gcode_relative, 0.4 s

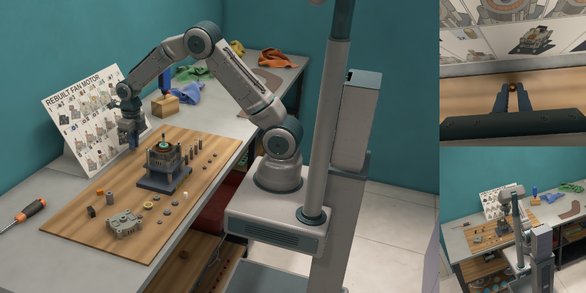R 612 -14 43, -1 0 -100, -2 -100 0, 15. Base. Camera -165 1176 827, 30 -82 -49, -93 -36 2

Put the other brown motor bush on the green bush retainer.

G91 G1 X-50.0 Y29.6 Z54.9 A0.0 B0.0 C0.0 S9.8
